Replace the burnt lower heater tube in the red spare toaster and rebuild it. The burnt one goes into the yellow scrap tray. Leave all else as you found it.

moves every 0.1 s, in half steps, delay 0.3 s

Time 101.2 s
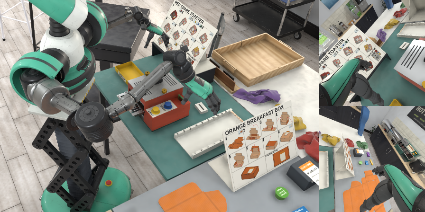C543 R550704477500600500597500477096t515488623i521606624m504606625r487607622l472604602e464680429 L514758657500600500402501482096t515512623i521394624m504394625r487393622l472396602e413736633

L455502552501488503500 B500491473
L454500549500490500500 B500491473
L454500549500490500500e474492493 B500491473
L453498551500488500500 B500492472
L455500552500488500500 B500492472
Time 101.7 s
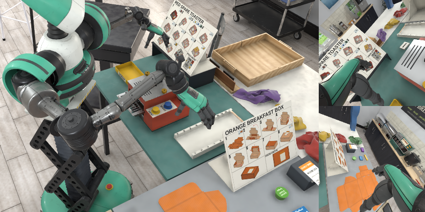C543 R543704461500600500595500468096t515488623i521606624m504606625r487607622l472604602e454680421 L514758657500600500402500482096t515512623i521394624m504394625r487393622l472396602e415736627

L454502554500488500500 B500492472
L454500554502490501500 B501491473
L456498550502490501500 B500491473
L456500550500490500500 B500491473
L454500549500488500500 B500492472
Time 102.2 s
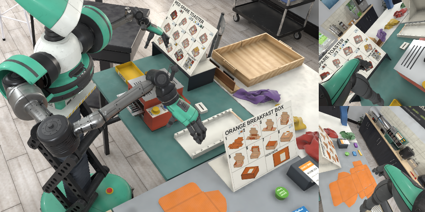C543 R535704446500600500591500459096t515488623i521606624m504606625r487607622l472604602e442679414 L514758657501600500402501482096t515512623i521394624m504394625r487393622l472396602e417735621

L453500551500488500500 B500492473
L455500552500490500500 B500492473
L456500550500490500500 B500492474
L457498549502490501500 B501492473
L457500549502490501500 B500492474
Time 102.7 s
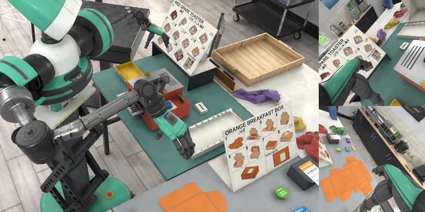C543 R525704431500600500587500451096t515488623i521606624m504606625r487607622l472604602e429679408 L514758656501600500402501482096t515512623i521394624m504394625r487393622l472396602e419733615

L457500549500490500500 B500492474
L457500549500490500500 B500492475
L458500547500490500500 B500492475
L459500545500490500500 B500492475
L460500543500490500500 B500492476
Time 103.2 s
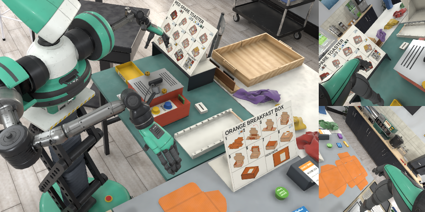C543 R514704417500600500582500443096t515488623i521606624m504606625r487607622l472604602e417679404 L514758656501600500401501483096t515512623i521394624m504394625r487393622l472396602e422732610

L462500545502490501500 B501493476
L462500545502490501500 B500493477
L462498545500490500500 B500493477
L463500543499490502500 B500493478
L462498540500492500500 B500494478
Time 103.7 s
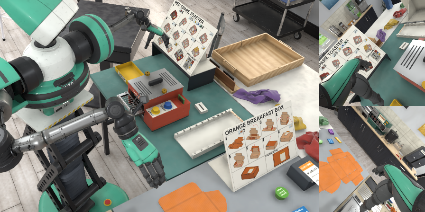C543 R503704406500600500577500436096t515488623i521606624m504606625r487607622l472604602e405679401 L515758656501600501401501483096t515512623i521394624m504394625r487393622l472396602e425731606

L465500540500492500500 B500493479
L468500539500492500500 B500493479
L467500536502492501500 B501494480
L468498534502492501500 B500495481
L470500536500492500500 B500494482
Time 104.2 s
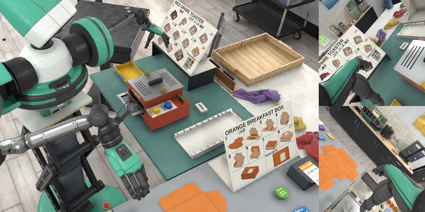C543 R493704397500600500572500430096t515488623i521606624m504606625r487607622l472604602e394679399 L515758656501600500402501483096t515512623i521394624m504394625r487393622l472396602e427729603

L473502535500494500500 B500494482
L470500533500494500500 B500495483
L472498529500494500500 B500495484
L474500529500494500500 B500495484
L477500528500494500500 B501495485
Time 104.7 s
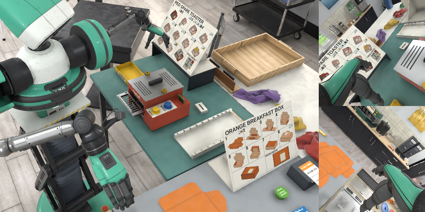C543 R483704389500600500567500426096t515488623i521606624m504606625r487607622l472604602e384679398 L515758656500600500401500483096t515512623i521394624m504394625r487393622l472396602e430727599

L478498526502494501500 B500496486
L479500525500494500500 B500496487
L480500523500494500500 B500497488
L480500523 B500496489
L484498521502496501500 B500497489
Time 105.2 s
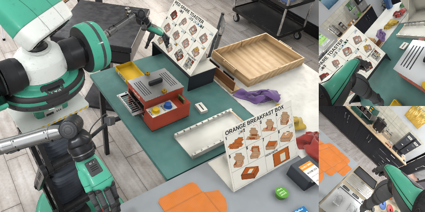C543 R475704384500600500563500422096t515488623i521606624m504606625r487607622l472604602e377679397 L515758656500600500401500483096t515512623i521394624m504394625r487393622l472396602e431726597

L485500516500496500500 B500497490
L485500516500496500500 B500498491
L488500516 B500497492
L489498514500498500500 B500498493
L491500511500496500500 B500498494
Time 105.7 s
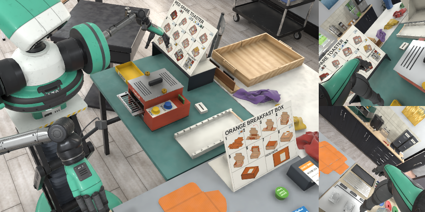C543 R469704380500600500560500420096t515488623i521606624m504606625r487607622l472604602e371679398 L515758656500600500401500483096t515512623i521394624m504394625r487393622l472396602e433724596

L492500509 B500498495
L495500508 B501498495
L494498506
L498498503 B500500498
L498500503 B500500499
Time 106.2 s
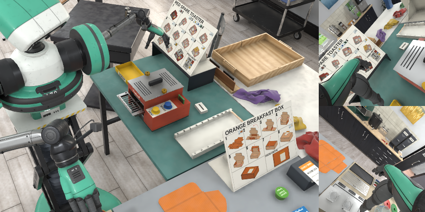C543 R465704378500600500558500419096t515488623i521606624m504606625r487607622l472604602e368679398 L515758656500600500401500483096t515512623i521394624m504394625r487393622l472396602e434724595

L500500504500498500500
L499500502
hold
hold
hold
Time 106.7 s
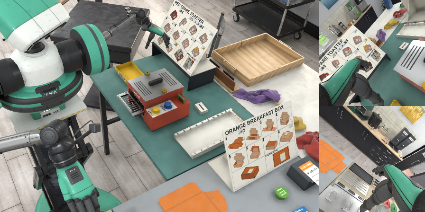C543 R464704378500600499558500418096t515488623i521606624m504606625r487607622l472604602e367679398 L515758656500600500402500483096t515512623i521394624m504394625r487393622l472396602e434723594

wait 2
Li501500500r500511501l500502501
Li502500500m501500500r500542494l502524507
Li502500500m502500500r502563467l506554496
Lr503550448l507561468
Lr502523457l505538455
Ll501511465
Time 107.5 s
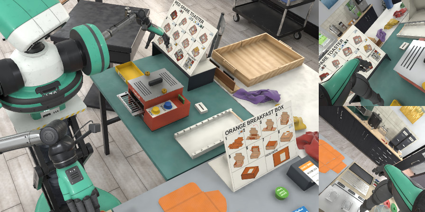C543 R464704378500600500558500418096t515488623i521606624m504606625r487607622l472604602e367679398 L515758656500600500402500483096t515512623i522395624m504394625r487410622l472403606e434723594

Ll500500486
Li501502501r500499495l500499494
R512496515500496500500 L496504488500510500500t500494501i500509501m500506500
R532492539500490500500 L491512470500524500500t500489501i500514501m500512500e501522484
R548488559500484500500 L485518457500534500500t500489501i500512500m500512500e503536476
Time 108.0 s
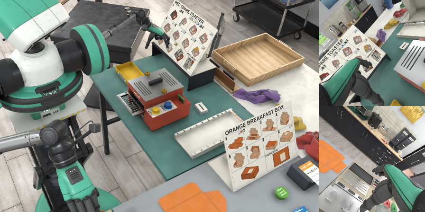C543 R464704378500600500558500418096t515488623i521606624m504606625r487607622l472604602e367679398 L515758656500600500402500483096t515512623i523394624m506394625r490461570l478462563e434723594

R552486564500484500500 L482520453500538500500t500488500i500510500m500512500e507538474
R549486565500484500500 L482520453500538500500t500487500i500511500m500512500e501528479
R545484567500484500500 L484518451498538499500t500488500i500511500m500512500
R541488569500482500500 L482520453497538501500t500487500i500511500m500512500
R541488569501482498500 L481520452499538502500t500493500i500502500m500503500l501500499
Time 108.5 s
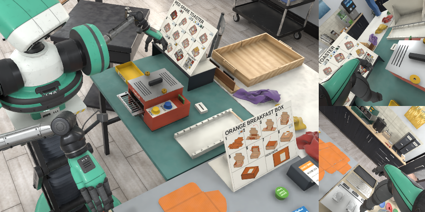C543 R472702387500600499565500424096t515488623i521606624m504606625r487607622l472604602e373678399 L512761648500600501400500503075t515499624i523410626m506407625r490460566l478461560e434729590

R540486571501484498500 L482520453500538500500t501477496i499510498m500510497r500500498l501500498
R539486572501484498500 L484520451500538500500t500499500i500502500m500503500r501500500l501500500
R536486573500484500500 L482520453497538501500t500495500i500505500m500505500r501500500
R532486573500484500500 L482520453497538501500t499508502i501497501m500499502r500500501l500500501
R524490556500488500500 L481520452497538501500
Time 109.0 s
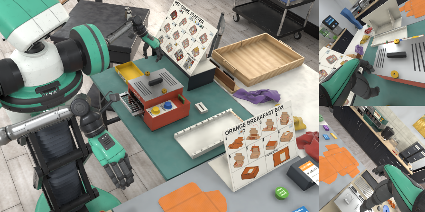C543 R483699405500600499575500434096t515488623i521606624m504606625r487607622l472604602e384676402 L508766637500600501406500535042t515480624i523424625m506422625r490460566l479461559e432732587

R511496528 L482520453500538500500t500504500
L488514464500528500500
L493506481500514500500
hold
hold
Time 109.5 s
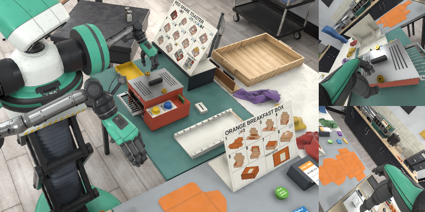C543 R490697420500600499582500443096t515488623i521606624m504606625r487607622l472604602e392673406 L504772625500600500423500564041t515481625i524425626m506425626r490460566l479461560e429733585

hold
hold
L499502502
L496512502
L496524502
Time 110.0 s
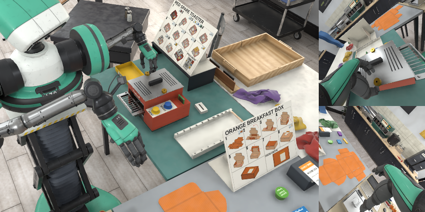C543 R490697419500600499582500443096t515488623i521606624m504606625r487607622l472604602e391673406 L503773622500600500427500569042t515482624i524425626m506425626r490460566l479461560e429734584

L496530502
L499528502
L500518500
hold
hold
